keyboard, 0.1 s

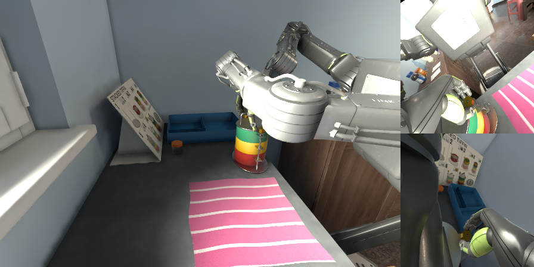R 179 251 742, -2 100 3, -76 -3 64, 24, tips 15 28 124, 20 67 125, 4 68 125, -13 64 121, -27 66 109. L 196 248 594, 4 100 1, -100 4 0, 24, tips 15 -29 124, 23 -67 125, 3 -69 126, -13 -62 122, -28 -64 109. Base. Camera 420, 0 41 91, 100 1 0

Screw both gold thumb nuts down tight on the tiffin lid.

R> w1 z16 thumb 0 -2 0 index 1 0 0 middle 0 -3 0 ring 0 1 0 little 0 1 0 L> z17 index -1 -2 0 ring 0 -2 0 little 0 -2 0
